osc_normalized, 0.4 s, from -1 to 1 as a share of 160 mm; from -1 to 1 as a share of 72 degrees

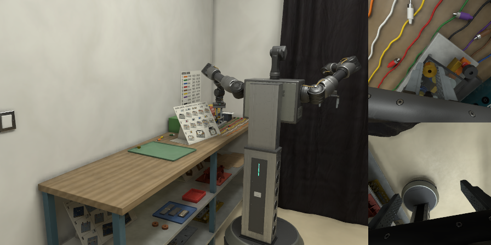R 568 -273 257, 0 0 -100, 0 -100 0, 110. L 433 592 114, 0 -1 -100, -51 86 0, 25. Base. Camera -1981 -601 612, 82 53 -20, 54 -84 0

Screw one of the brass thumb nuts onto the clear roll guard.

[0.000, 0.000, 0.000, 0.000, 0.000, 0.000, -1.00, -0.004, -0.002, -0.052, -0.001, 0.001, -0.178, 1.00, 0.000, 0.000, 0.000]
